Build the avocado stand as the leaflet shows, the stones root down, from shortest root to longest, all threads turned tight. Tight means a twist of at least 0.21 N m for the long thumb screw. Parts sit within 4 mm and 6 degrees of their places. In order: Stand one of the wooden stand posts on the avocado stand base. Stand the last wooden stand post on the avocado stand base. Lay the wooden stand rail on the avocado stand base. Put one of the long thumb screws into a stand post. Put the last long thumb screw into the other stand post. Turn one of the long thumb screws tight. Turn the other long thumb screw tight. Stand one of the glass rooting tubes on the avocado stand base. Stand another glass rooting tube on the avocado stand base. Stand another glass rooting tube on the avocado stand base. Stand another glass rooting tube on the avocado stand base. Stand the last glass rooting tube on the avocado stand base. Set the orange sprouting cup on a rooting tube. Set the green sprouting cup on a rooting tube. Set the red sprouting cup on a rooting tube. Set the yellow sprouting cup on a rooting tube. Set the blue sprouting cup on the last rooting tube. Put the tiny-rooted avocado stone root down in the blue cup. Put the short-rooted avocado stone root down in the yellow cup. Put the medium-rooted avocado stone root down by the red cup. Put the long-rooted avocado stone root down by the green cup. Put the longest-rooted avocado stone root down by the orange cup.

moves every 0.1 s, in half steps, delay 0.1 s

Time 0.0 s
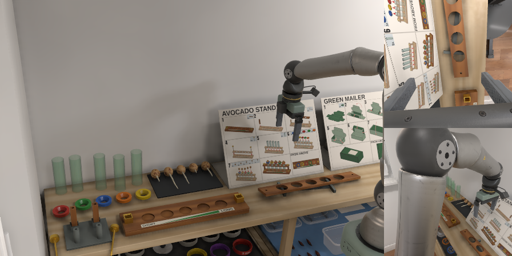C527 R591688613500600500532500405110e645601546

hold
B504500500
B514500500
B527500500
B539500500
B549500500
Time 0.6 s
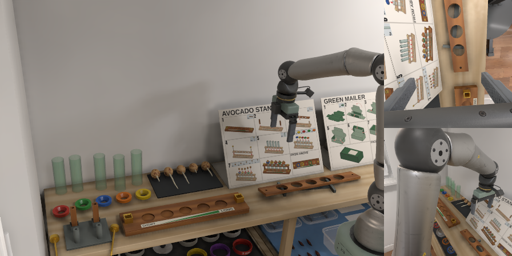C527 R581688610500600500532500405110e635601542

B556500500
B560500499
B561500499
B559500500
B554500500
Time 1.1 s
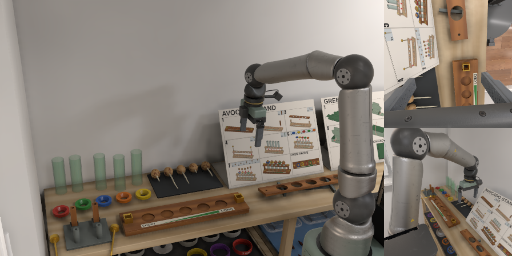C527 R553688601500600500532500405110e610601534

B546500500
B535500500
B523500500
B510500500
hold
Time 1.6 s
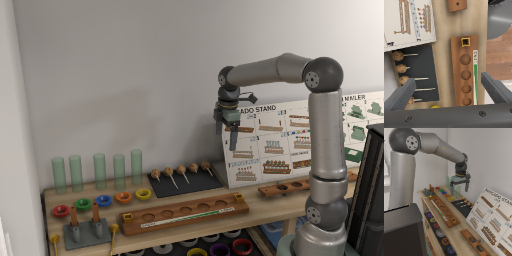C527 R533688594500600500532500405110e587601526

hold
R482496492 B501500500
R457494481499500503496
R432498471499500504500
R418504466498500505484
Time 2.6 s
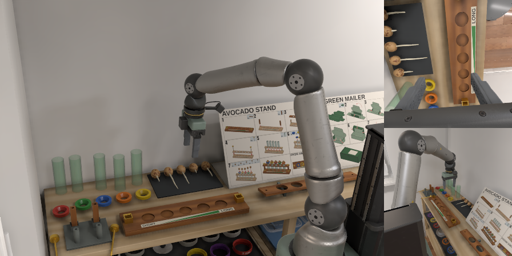C527 R499692579494600498532500405061e574605532

R405526460498500505487
R405528460
R407528459499500504488
R407528459499500504500
R407528459498500505500
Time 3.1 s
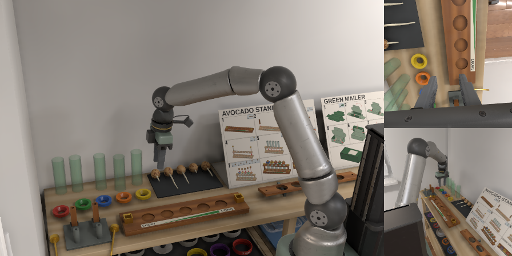C527 R472699568491600497532500405036e557613536

R405530460
R407532459499500504500
R407534461500500506500e439548507
R410534462
R411538464498500505500
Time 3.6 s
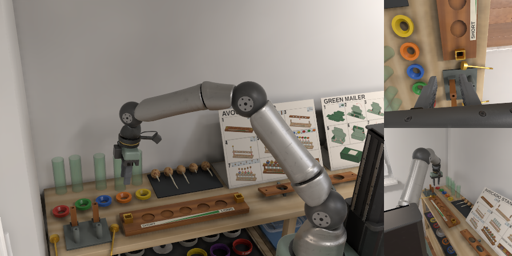C527 R447708557488599496532500405036e538626537

R414540463498498505500
R430542470498500505500
R447540476499500504500
R468530488499500504500
R485520495
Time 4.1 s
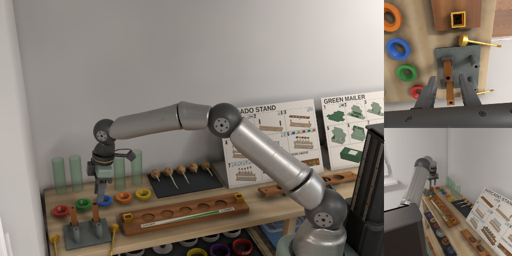C527 R429719549484599494532500405036e525640535

R496510499
R500504500
hold
hold
R498510501
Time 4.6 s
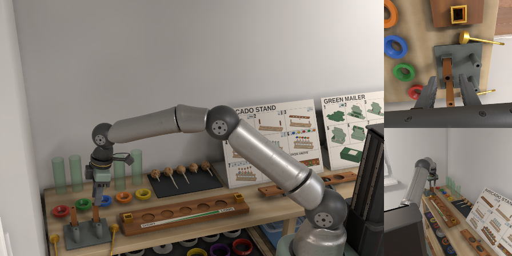C527 R429720549484599494532500405036e525641536

R498520501501498502500
R496532499
R496538499
R493538498
R495528498
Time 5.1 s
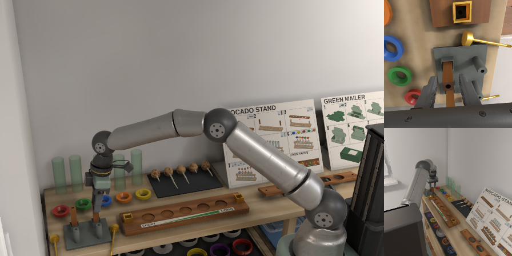C527 R428729549483598494533500406036e523644536

R497518499
R498510501
hold
hold
R500500500500498500464
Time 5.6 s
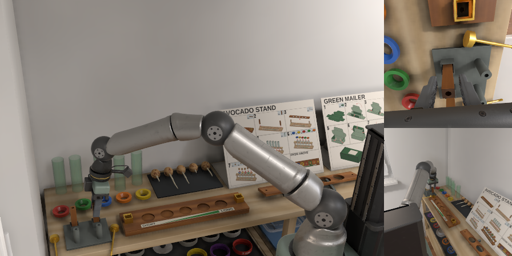C527 R427731549483598494533500406036e522646536

hold
hold
hold
R500498500
R500490500
R500476500
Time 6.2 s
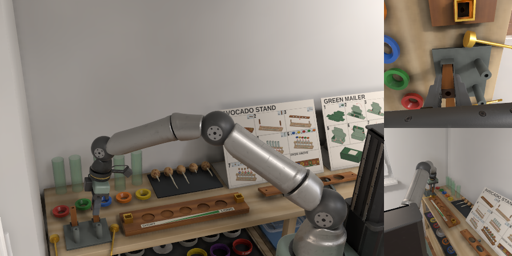C527 R427731549483598494534500406018e522646536

R502460499
R508450499
R532444499
R556444501500502500500
R580458503
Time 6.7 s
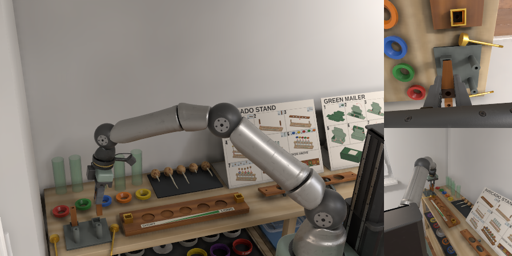C527 R434717549483598495533501406018e530635535

R592480501499502498500
R582504503
R562522501
R534526501
R513520500
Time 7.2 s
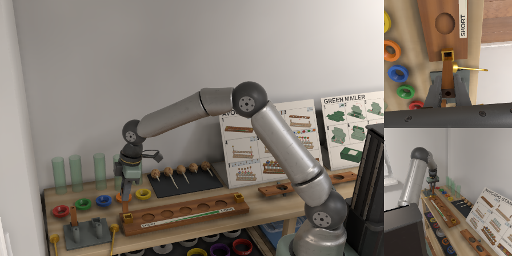C527 R453718549483598495532500405018e543622535

R503514501
hold
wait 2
R500502500
R500506500
R501512502500502500500
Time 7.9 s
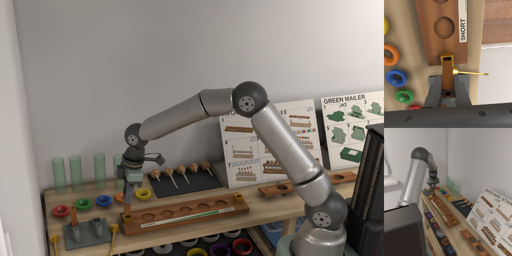C527 R453720549483598495532500405018e542622535

R501514502
R500512500
R500512500
R500514500
R500516500
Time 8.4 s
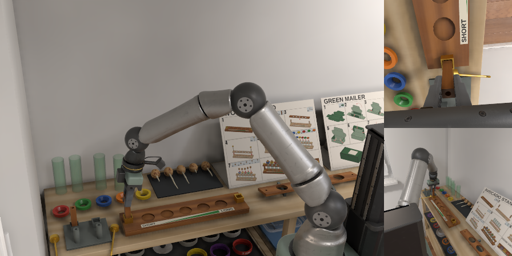C527 R453723550483598495531500405018e541623535

R500514500
R500514500
R500512500
R500508500
hold
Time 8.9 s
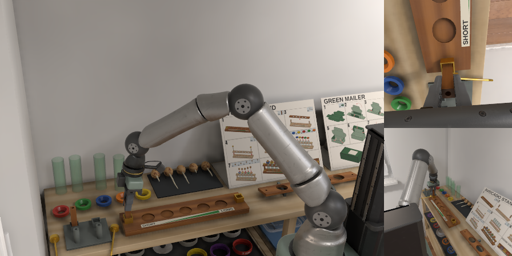C527 R453727550483598495532500405018e540625536

R500502500502500499500
hold
hold
R500502500500500500514
hold
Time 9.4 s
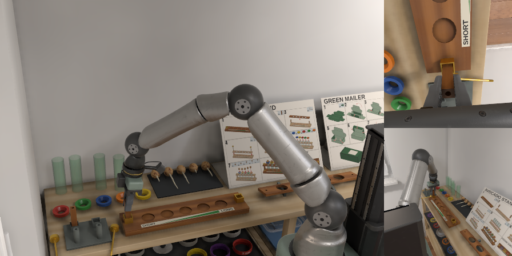C527 R453727550483598495532501405018e540625536

hold
hold
R500498500
R500490500
R501480502
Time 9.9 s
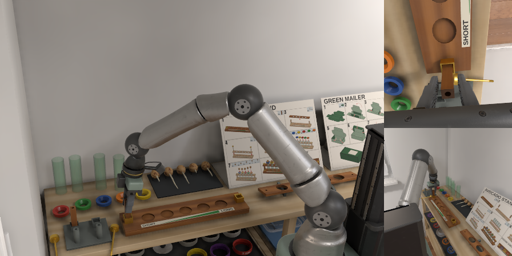C527 R453727550483599495532501405032e540624536

R501458502
R494442500499500503503
R466440495498500507500
R436450493496500508500
R413472488494500508500
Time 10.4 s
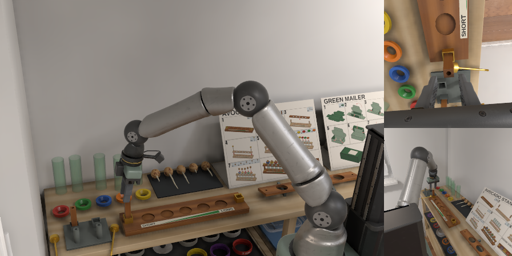C527 R448714549480598494531501405035e541623535

R399490485496500512500
R393506485496500512500
R397518486496502512500
R417530487497502510500
R437534489499500509500
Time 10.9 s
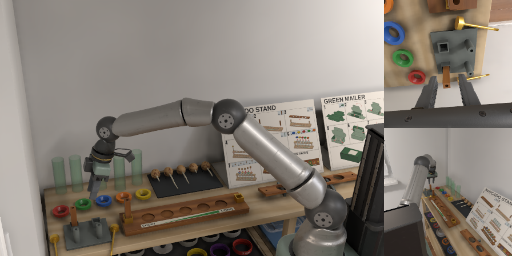C527 R421714546471595490531500405035e524642535

R462530494
R482522498499500503500
R493510498499500503500
hold
hold
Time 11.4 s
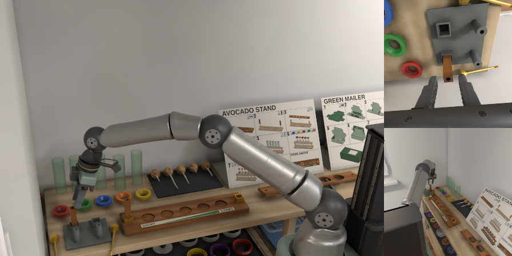C527 R414720544468594489531500405035e520648535

hold
hold
R497510499
R493522498500502500500
R490534497
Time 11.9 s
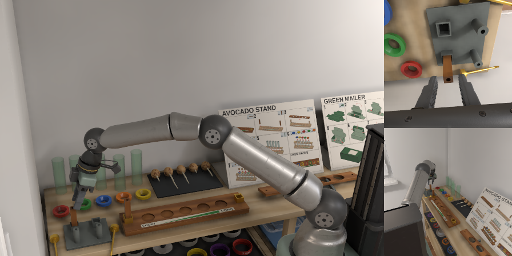C527 R413722544468594490531500405035e519649535

R488538496
R488536496
R489528498
R493518498
R496510499
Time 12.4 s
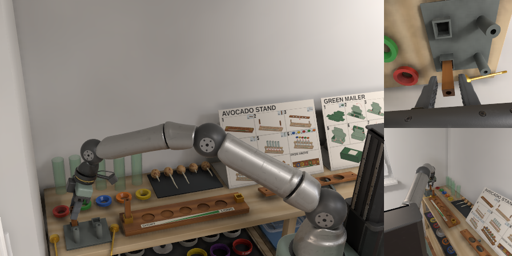C527 R410731543468594490530500405035e516655535

R499504498
hold
hold
R500500500500500500465
hold
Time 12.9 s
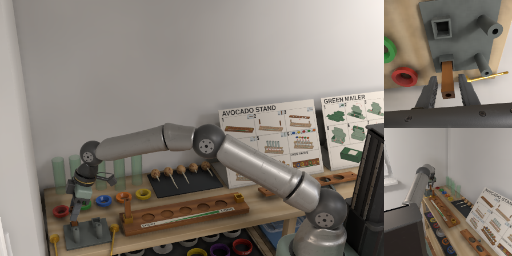C527 R410731543467594490530500405021e516655534

hold
hold
R500498500
R500490500
R500478500
R500462500
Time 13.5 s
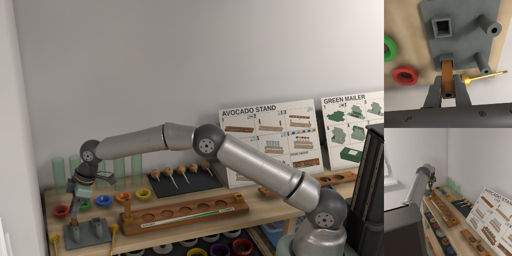C527 R410729543467594490530500405018e516655534

R503450501
R517438505
R531428508
R552430514
R571440521
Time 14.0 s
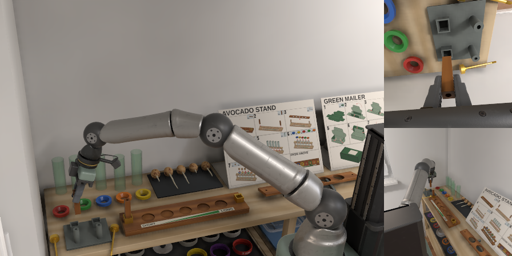C527 R417712545467594490530500405018e524642535

R585454525
R592464527
R597474527
R599480526
R599486526
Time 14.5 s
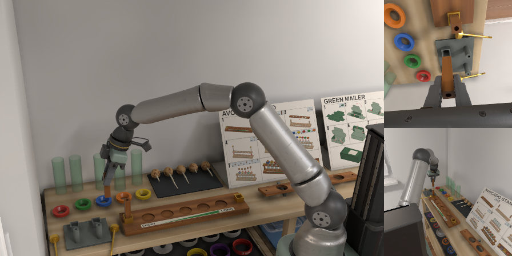C527 R442703552467594490530500405018e546620537

R599488528e579452506
R599492528
R599494528
R599498526499498498500
R599500528
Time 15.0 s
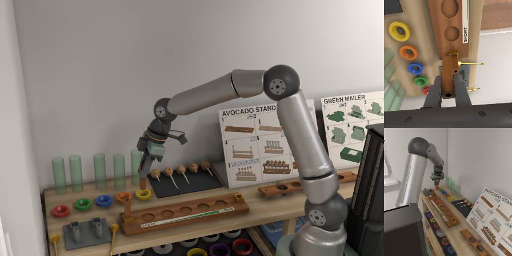C527 R470700560467594490531500405018e567608536

R599502528
R599502528
R599506528
R599508528
R597510527
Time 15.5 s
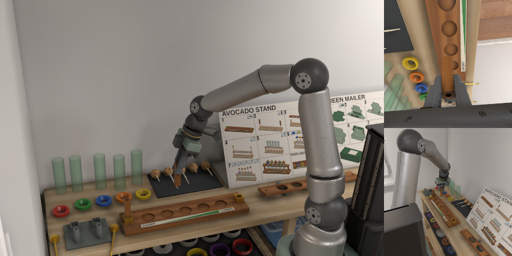C527 R498702568467594490531500405018e582602529

R597512527
R599514528
R599516528
R597520527
R597524527500498500500
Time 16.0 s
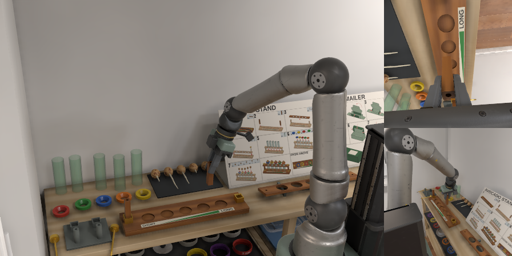C527 R525706575467594489531500405018e591600523

R592528527
R585534525
R569542520
R550544514
R526534508
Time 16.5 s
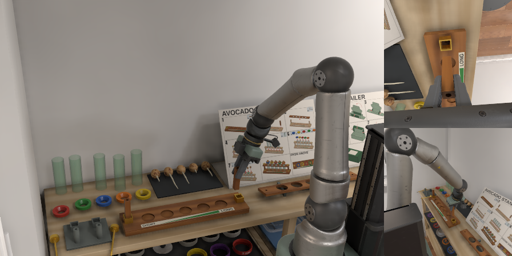C527 R545715581467594489532500405018e593600525

R510522503
R502512499
hold
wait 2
R499504503
R499508503
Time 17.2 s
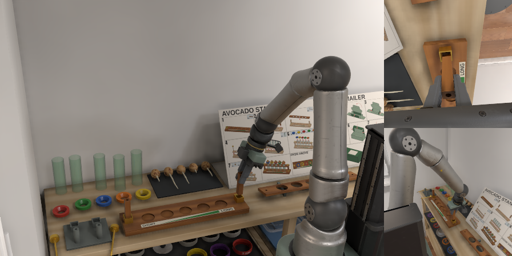C527 R548719581468594489532500405018e593601529

R499510503
R499512503
R501514502
R500514500
R500514500
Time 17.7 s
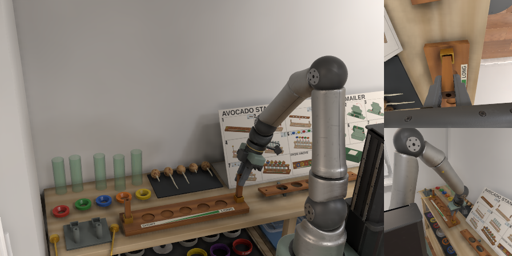C527 R547723582468594489532500405018e592602532

R500514500
R500514500
R500514500
R500512500
R500508500e503502509
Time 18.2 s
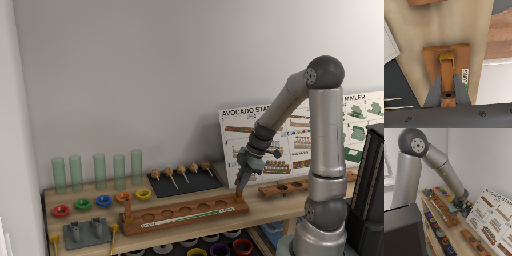C527 R547727582468594489532500405018e590603535

R500504500e506500506
hold
hold
R500502500499500498514
hold
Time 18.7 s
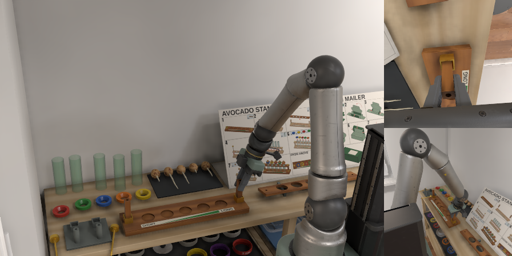C527 R547727582468594489532500405018e591603536

hold
hold
R500498500
R503490501
R507480502
R517462507
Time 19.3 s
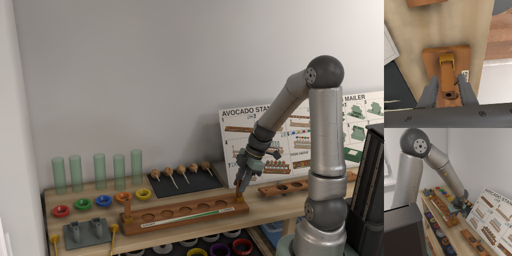C527 R548726582468594489532500405032e592602534

R530448513500500500504
R553452524501500497500
R573470533502500495513
R591490540505498490500
R598504544505496485511
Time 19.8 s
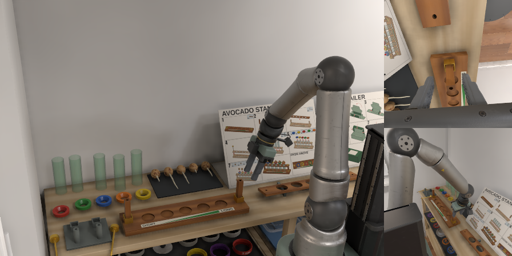C527 R562716588471595491532500405048e596600528

R602514547505496483500
R602518547505498483511
R601522545507498483500
R602524547507496483500
R600526547507496483500
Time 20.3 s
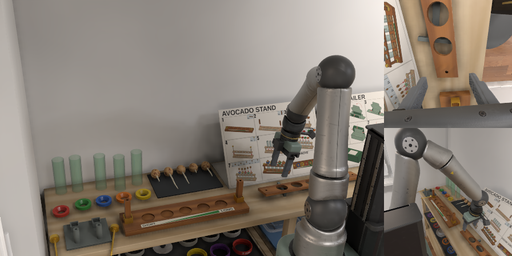C527 R590720601486599495535500406070e598603537

R599530545507496483500
R596534542505498485500e519518548
R587538541506498487503
R572540534505498490500
R549540523
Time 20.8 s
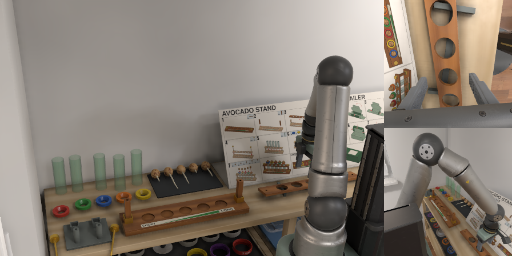C527 R616729613499600500538500407073e603608551

R528534513
R510524505
R501512502
hold
hold
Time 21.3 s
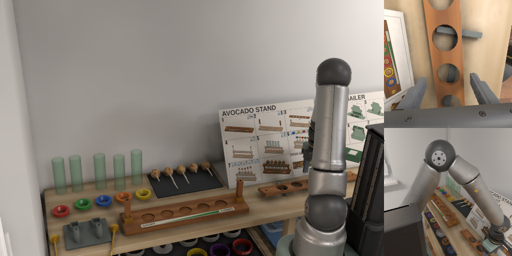C527 R622736615500600500538500407073e604611556

hold
R500510500
R502522499
R502528499
R500530500
R500522500
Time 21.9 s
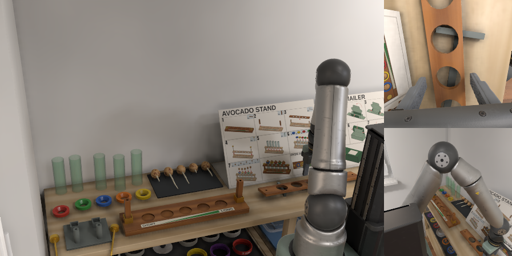C527 R622740615500600500538500407073e605613560

R500512500
R500506500
hold
hold
R500498500500500500460
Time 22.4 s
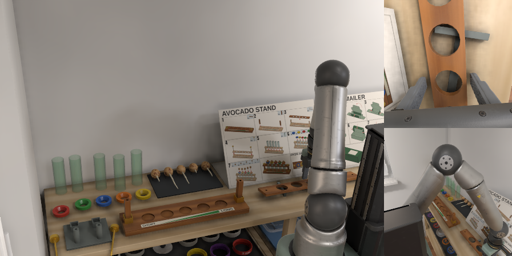C527 R622743615500600500538500407073e605614561

R500498500500500500460
R500500500500500500460
R500500500500500500490
R500498500500500500490
R498486501500500500490
R495468498
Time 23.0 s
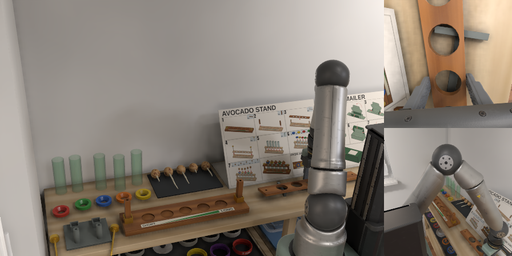C527 R622743615500600500538500407058e605613560

R487442494
R477422489
R458418483
R443426476500502500500
R428436470
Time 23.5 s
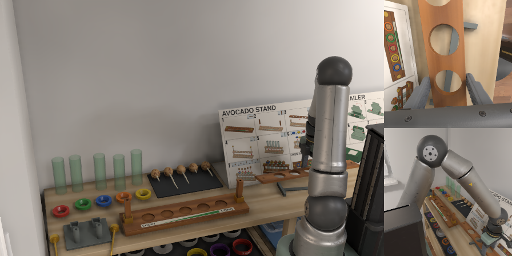C527 R616727613501600501538500407058e602606547

R420446467
R413458465
R411464464498502501500
R408470463
R406476463
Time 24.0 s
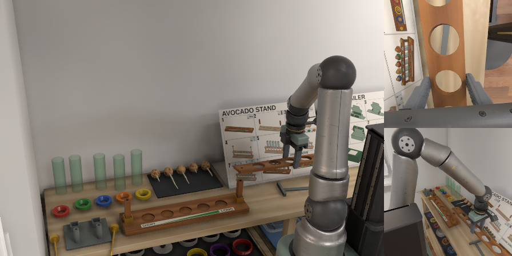C527 R591712603501600500536500407058e597600528

R404482464501500502500
R406486461
R406488461500502500500
R406490461
R404494462
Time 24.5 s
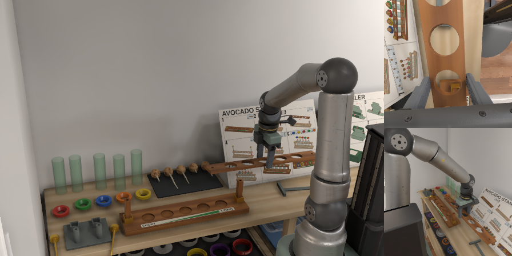C527 R564707592501600501535500406058e594600522

R403496460
R403498460
R404500462501502502500
R406504461
R404506462
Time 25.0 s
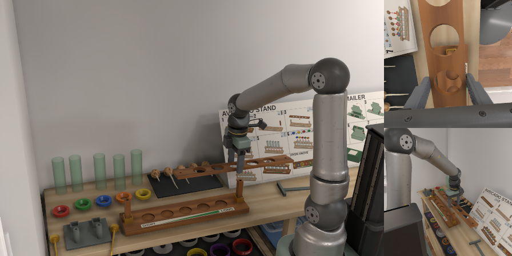C527 R538707581501600501534501406058e588601524

R404508462498500501500e464510530
R406512461e461512533
R408516463500502500500
R411520464
R426526471
